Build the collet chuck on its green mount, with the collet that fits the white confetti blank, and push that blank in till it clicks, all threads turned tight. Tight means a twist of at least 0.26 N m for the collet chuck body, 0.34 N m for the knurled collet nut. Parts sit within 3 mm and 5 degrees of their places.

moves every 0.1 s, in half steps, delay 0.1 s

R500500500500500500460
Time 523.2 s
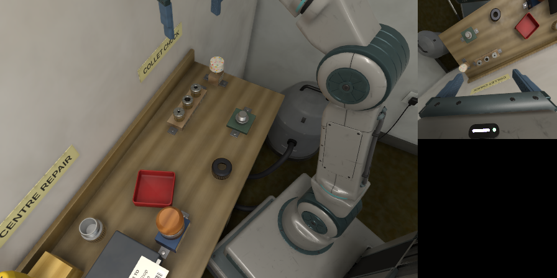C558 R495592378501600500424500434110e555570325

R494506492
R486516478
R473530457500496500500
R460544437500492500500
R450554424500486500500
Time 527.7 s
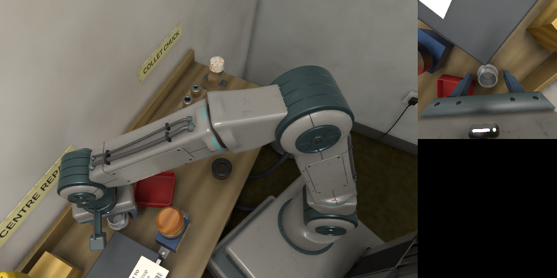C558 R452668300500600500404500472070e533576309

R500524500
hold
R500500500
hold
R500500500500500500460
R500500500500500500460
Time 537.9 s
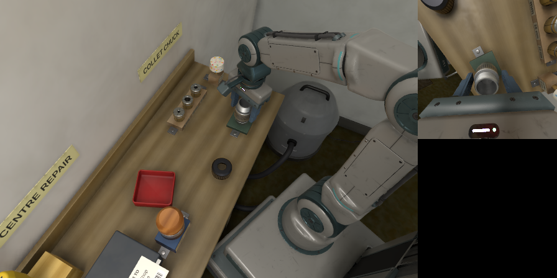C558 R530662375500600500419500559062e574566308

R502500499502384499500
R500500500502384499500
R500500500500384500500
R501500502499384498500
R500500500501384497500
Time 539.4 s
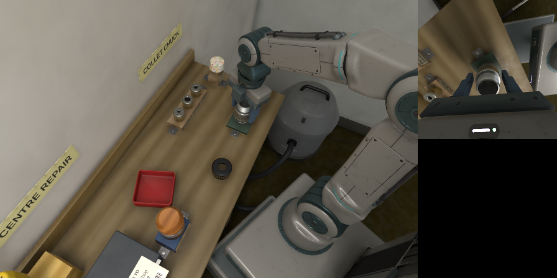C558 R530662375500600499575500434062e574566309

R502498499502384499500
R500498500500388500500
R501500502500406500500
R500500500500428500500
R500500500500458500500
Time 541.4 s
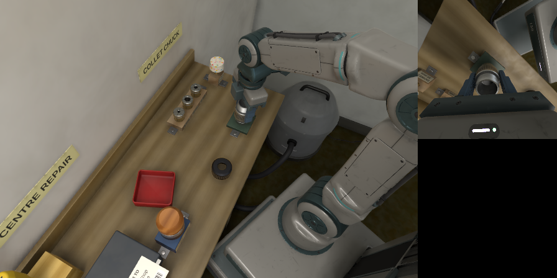C558 R530662375500600500514500401049e574566308

R496500502499616503500
R496500502499614503500
R497500503499614503500
R497500503499616503500
R497500503501616502500
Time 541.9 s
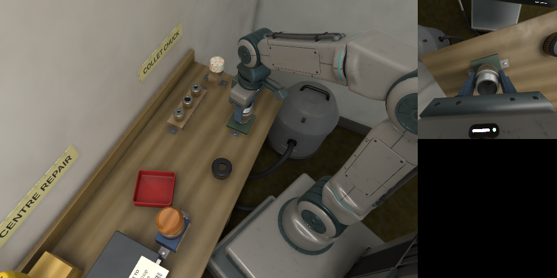C558 R530663374501600500424501435049e574566308

R498500505501616502500
R498500505501616502500
R498500505501616502500
R498500505501616502500
R500500504501616502500
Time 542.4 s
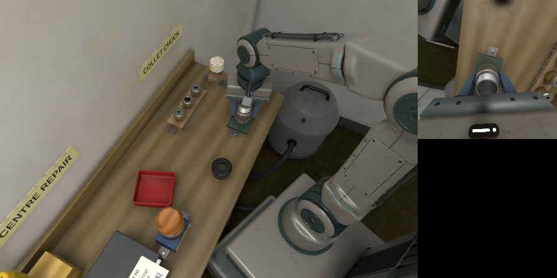C558 R530663374501600499405501531049e573566309

R501500506503616501500
R502500506503616501500
R502500504503616501500
R502500504503612501500
R502500504503596501500
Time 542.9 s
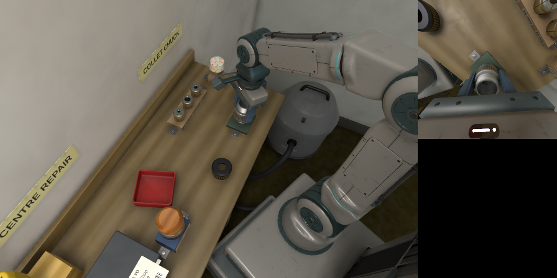C558 R529663374500600499476501597049e573566309

R502500504503574501500
R503500503503542501500
hold
hold
hold
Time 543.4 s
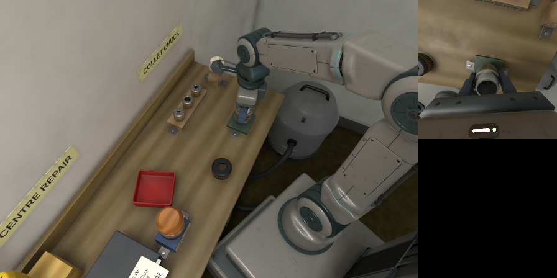C558 R529663375500600499520501598049e573566309

R500500500500500500500
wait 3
R503500501502484499513
R503500501502464499500
R503498501502430499500
R501498502500402500500
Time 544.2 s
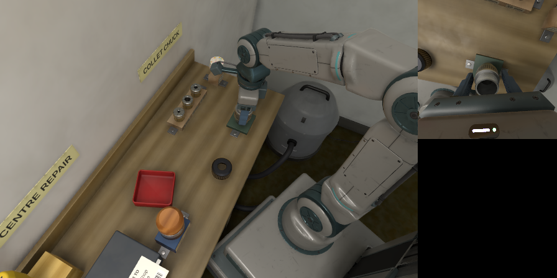C558 R530663375500600500504500600062e573566308

R500500500500388500500
R498500501500386500500
R500500500500384500500
R500500500500384500500
R500500500500384500500
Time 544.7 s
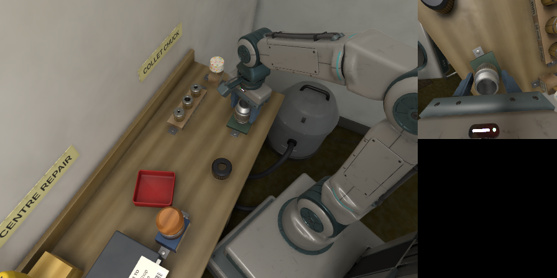C558 R530663375500600500419500558062e573566308

R500500500500384500500
R500500500500384500500
R500500500502384499500
R500500500502384499500
R500500500500384500500
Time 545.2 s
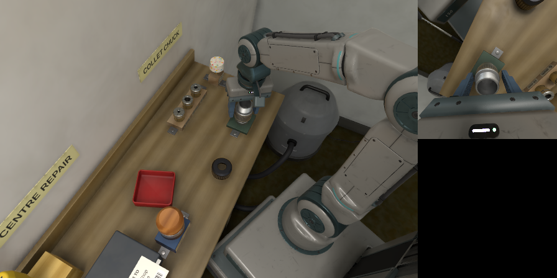C558 R530663375500600500408500462062e574566308

R500500500500384500500
R500500500500384500500
R500500500502386499500
R500500500502386499500
R500500500502384499500
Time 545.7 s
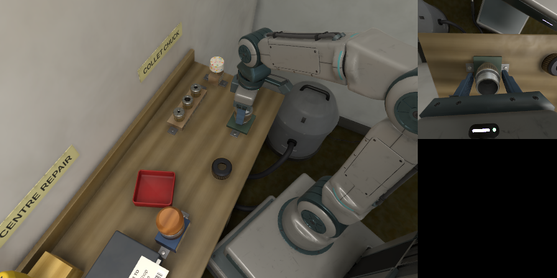C558 R530663375500600500483500401062e574566309

R500500500499384498500
R500500500499384498500
R500500500500384500500
R502498499500384500500
R500500500502384499500
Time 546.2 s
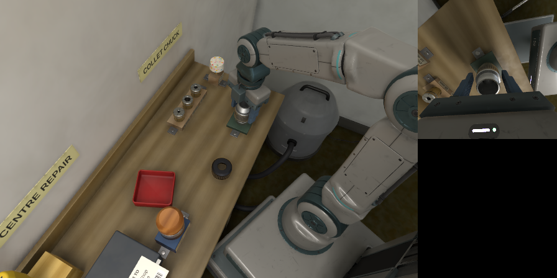C558 R530663375500600499575500434062e574566309

R501500502502384499500
R500500500500388500500
R500500500500406500500
R500500500500428500500
R501500502500458500500
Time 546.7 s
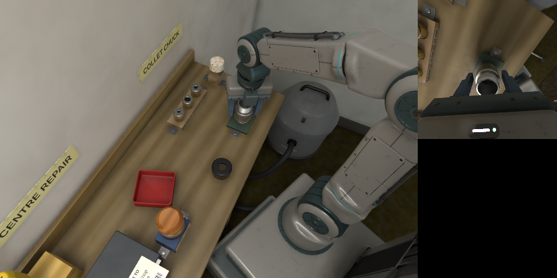C558 R530663375500600500598500520062e574566309

hold
R500500500
hold
hold
hold
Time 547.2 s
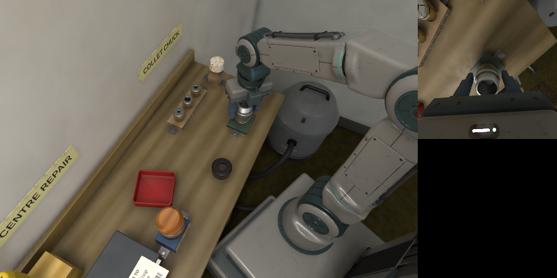C558 R530663375500600500595500532062e574566309

R500500500500516500460
R500500500500536500460
R500500500500568500460
R500500500500596500490
R500500500500612500490
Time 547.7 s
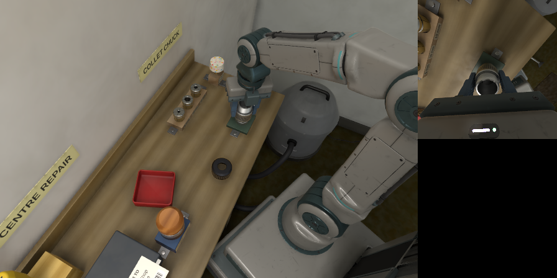C558 R530663375500600500600500499049e574566309

R500500500500616500490
R500500500501616502500
R498500501501616502500
R498500501501614502500
R498500501501614502500
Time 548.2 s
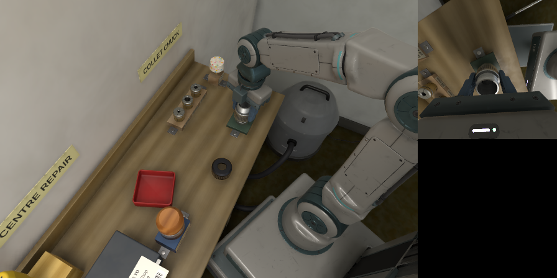C558 R530663375501600500552499415049e574566309

R498500501501616502500
R498500501501616502500
R498500501501616502500
R499500503501616502500
R497500503501616502500
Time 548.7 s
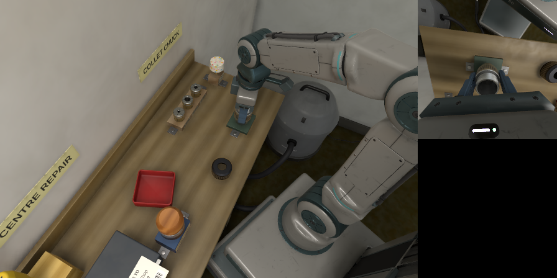C558 R530663374500600500456500410049e574566309

R497500503501614502500
R497500503501614502500
R499500503501616502500
R500500504501616502500
R500500504501616502500
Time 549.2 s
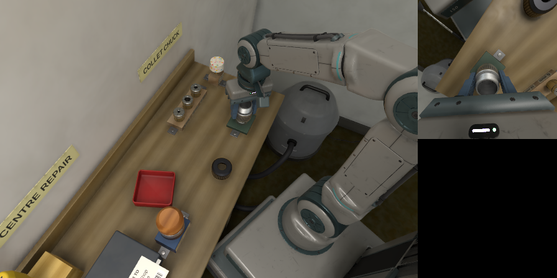C558 R530663374500600499400500490049e573566309

R500500504501616502500
R500500504501616502500
R500500504501616502500
R502500504501616502500
R502500504500616500500
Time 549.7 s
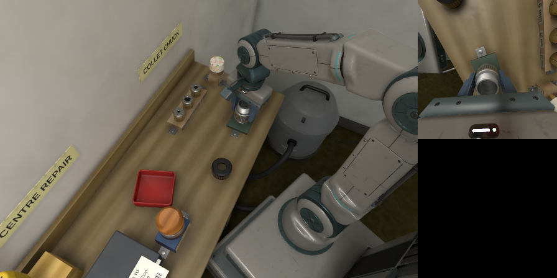C558 R530663374500600500439500579049e573566309

R502500504500612500500
R502500504500596500500
R501500502500572500500
R501500502500542500500
hold
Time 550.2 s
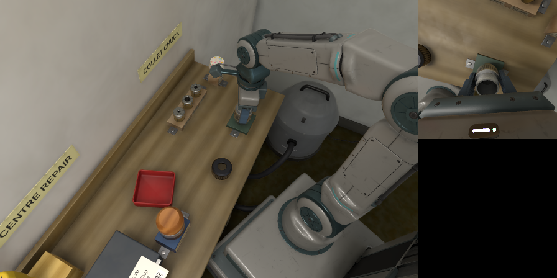C558 R530663375500600500515500599049e573566309

hold
hold
R503500501500484500513
R503500501502464499500
R503500501502430499500
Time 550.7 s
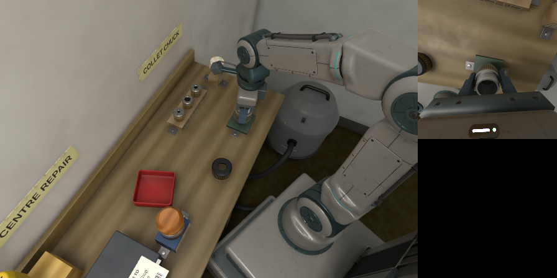C558 R530663375500600500512500599062e573566308

R500498500500402500500
R500500500500388500500
R500500500500384500500
R500500500500384500500
R500500500500384500500
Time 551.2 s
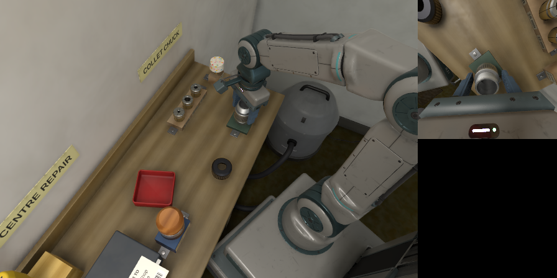C558 R530663375500600500431500573062e573566308

R500500500500384500500
R500500500502384499500
R500500500502384499500
R500500500499384498500
R500500500499384498500
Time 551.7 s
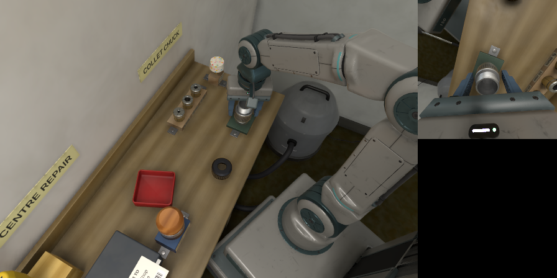C558 R530663375499600501402500480062e573566309

R500500500500384500500
R500500500500386500500
R500500500502386499500
R500500500502384499500
R500498500500384500500
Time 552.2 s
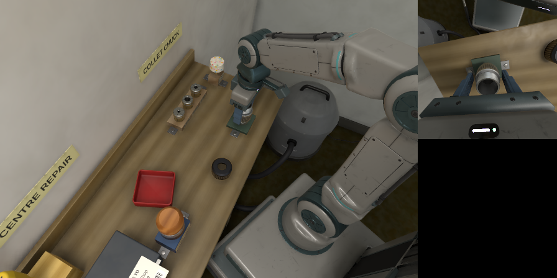C558 R530664375500600500465500406062e574566309

R500500500500384500500
R500500500500384500500
R500500500502384499500
R500500500502384499500
R500500500500384500500
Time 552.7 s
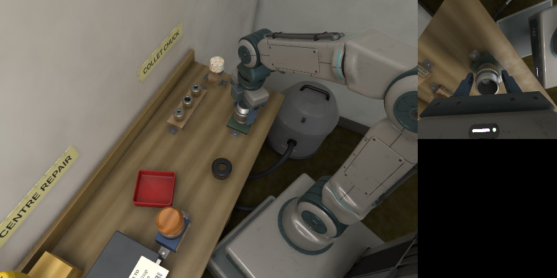C558 R530663375500600500561500421062e574566309

R500500500500384500500
R500500500500384500500
R500500500502388499500
R500500500502406499500
R500500500500428500500
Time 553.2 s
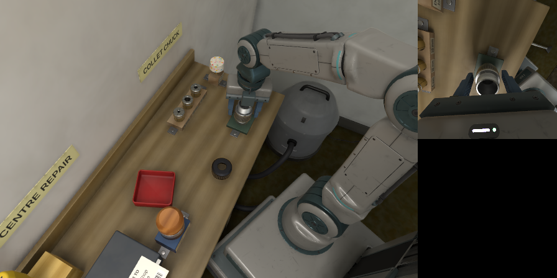C558 R530663375500600500600500509062e574566309

R500500500500458500500
hold
hold
hold
R501500502500516500460
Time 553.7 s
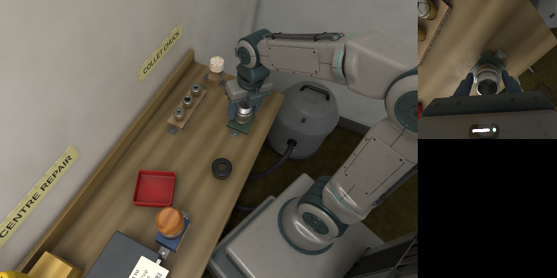C558 R530663375500600500594500534062e574566309

R501500502500536500460
R500500500500568500460
R500500500498596501490
R500500500498612501490
R500500500498616501490
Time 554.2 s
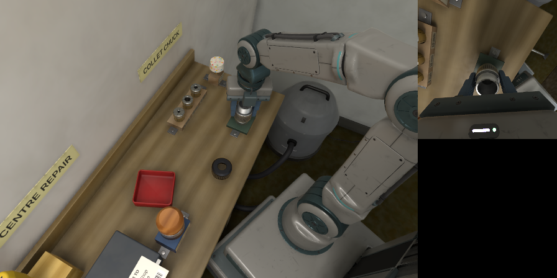C558 R530664375500600500598500481049e574566309

R500500500500616500500
R498500501501614502500
R498500501501614502500
R498500501501616502500
R498500501501616502500
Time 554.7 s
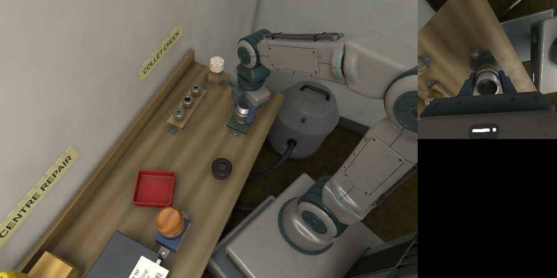C558 R530664375501600500536500407049e574566309

R498500501501614502500
R499500503501614502500
R497500503501616502500
R497500503501616502500
R497500503501616502500
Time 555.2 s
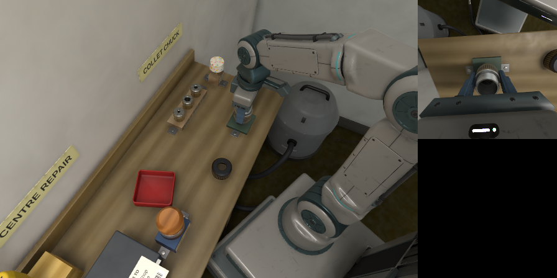C558 R530664374501600500440500420049e573566309

R497500503501614502500
R499500503501614502500
R500500504501616502500
R500500504501616502500
R500500504503616501500
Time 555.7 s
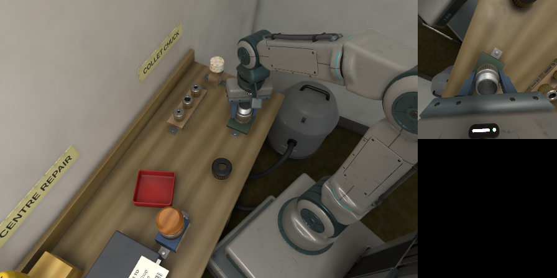C558 R530664374500600499400500508049e573566309

R500500504503616501500
R500500504503616501500
R500500504503614501500
R502500504503614501500
R502500504502612499500
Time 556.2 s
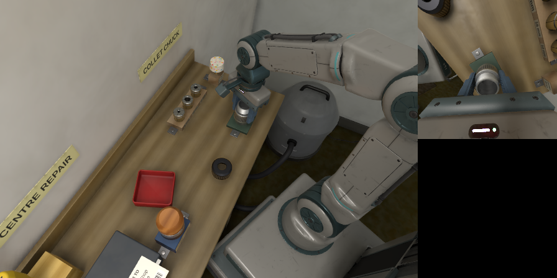C558 R530664374500600500454501589049e573566309

R502500504502596499500
R502500504502572499500
R501500502502540499500
R501498502502516499500
hold
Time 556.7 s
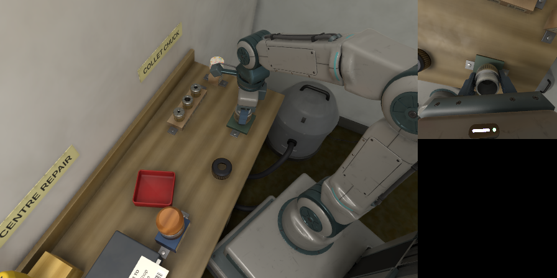C558 R530664375500600500515500599049e573566309

hold
R501498502502484499513
R501498502502464499500
R503500501502430499500
R502500499500404500500
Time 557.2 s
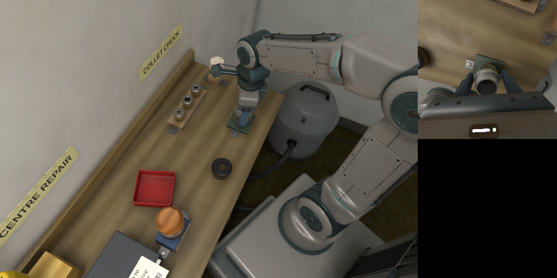C558 R530664375500600500499500600062e573566309

R500500500500388500500
R498500501500384500500
R500500500502384499500
R500500500500384500500
R500500500500384500500
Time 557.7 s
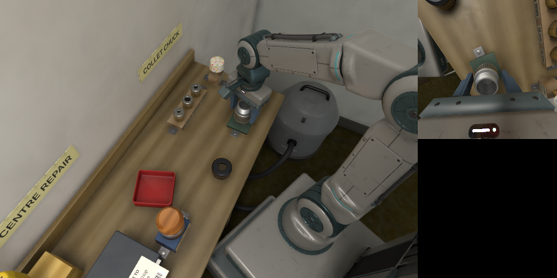C558 R530664375500600501417500555062e573566309

R500500500500384500500
R502500499502384499500
R502500499502384499500
R500500500500386500500
R498500501499386498500
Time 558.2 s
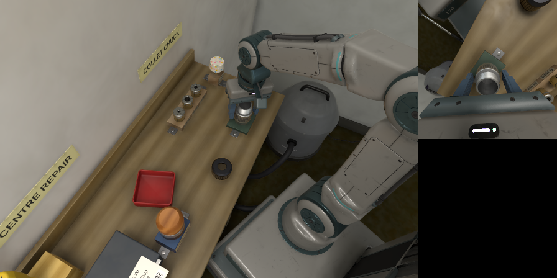C558 R530664375499600500409500458062e573566309

R500500500502384499500
R500500500502384499500
R502500499500384500500
R500500500499384498500
R500500500500384500500
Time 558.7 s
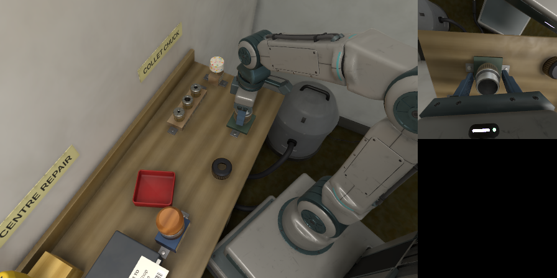C558 R530664375500600500488500401062e573566309

R500500500502384499500
R500500500502384499500
R500500500500384500500
R500500500500386500500
R500500500500386500500
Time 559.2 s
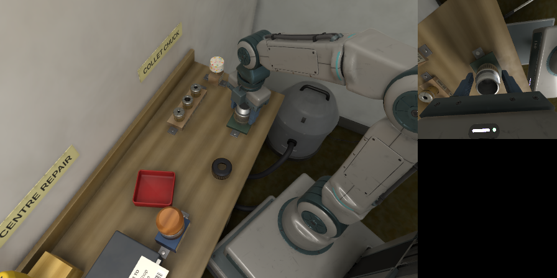C558 R530664375500600499578500437062e573566309

R500500500502384499500
R500500500502386499500
R500500500500404500500
R500500500500428500500
R501500502500460500500
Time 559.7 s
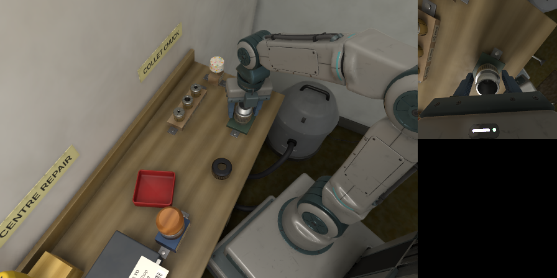C558 R530664375500600500597500525062e574566309

R500500500500484500500
hold
hold
R500500500500516500460
R501500502500536500460
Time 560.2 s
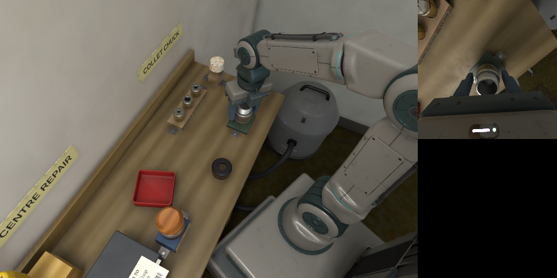C558 R530664375500600500593500536062e574566309

R501500502500568500460
R500500500500596500490
R500500500500612500490
R500500500500614500490
R500500500500614500500
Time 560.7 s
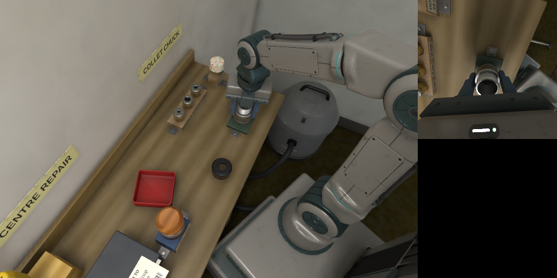C558 R530664375500600500593500464049e573566309

R498500501498614501500
R498500501498614501500
R498500501499614503500
R498500501501616502500
R499500503501616502500
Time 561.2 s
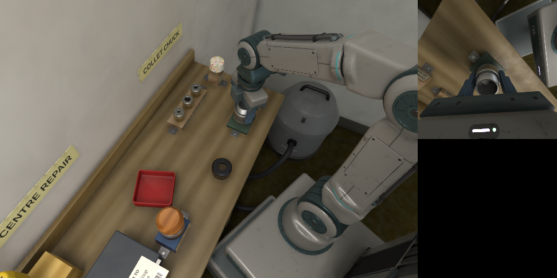C558 R530664375500600500521500402049e573566309

R497500503501614502500
R497500503501614502500
R497500503501614502500
R497500503501614502500
R497500503501614502500
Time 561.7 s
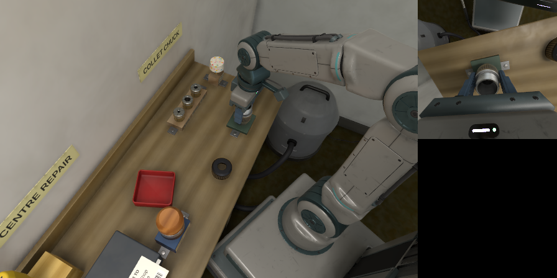C558 R530664374500600500428500430049e573566309

R498500505501616502500
R498500505501616502500
R500500504501614502500
R500500504501614502500
R500500504501614502500
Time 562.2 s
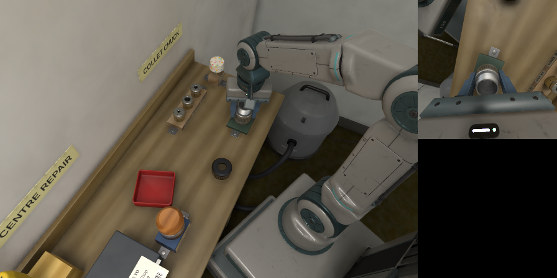C558 R530665374501600500403501523049e573566309

R500500504501614502500
R500500504501614502500
R500500504501616502500
R502500504501612502500
R502500504501594502500
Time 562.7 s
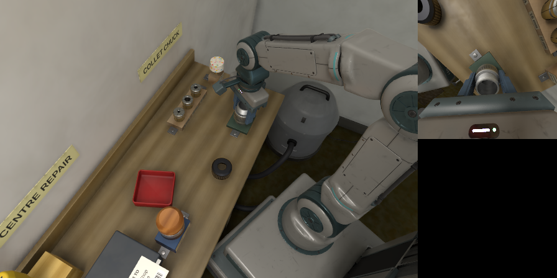C558 R530665374501600500467501594049e572566309

R502500504503572501500
R502500504503542501500
hold
hold
hold
